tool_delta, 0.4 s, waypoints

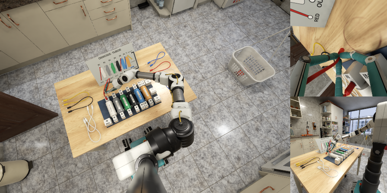R -345 1061 457, -73 68 -11, 48 38 -79, 3, tips 0 -6 201, 7 5 201, -7 5 201. Base. Camera 1121, 0 93 36, 100 0 0

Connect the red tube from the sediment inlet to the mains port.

R472490458499502503521t500522491i475485488m523486488
